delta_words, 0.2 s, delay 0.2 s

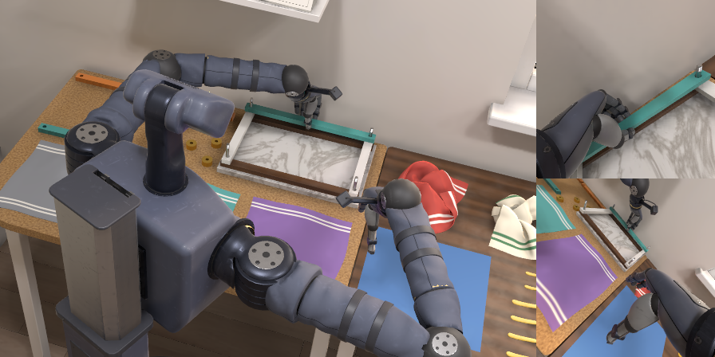R 310 1213 1144, 0 100 0, -4 0 100, 96, tips 15 -12 123, 21 106 124, 4 106 125, -13 107 122, -28 104 102. L 216 1304 1602, 9 100 -2, -35 1 -94, 16, tips 15 -32 124, 21 -63 125, 4 -63 125, -12 -62 121, -27 -61 110. Base. Camera 2144, 5 69 72, 100 -8 0

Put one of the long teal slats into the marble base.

R right 0 L down 1 tipaway 0 open 1t500502500i500498500m500498500r499499500l500498500
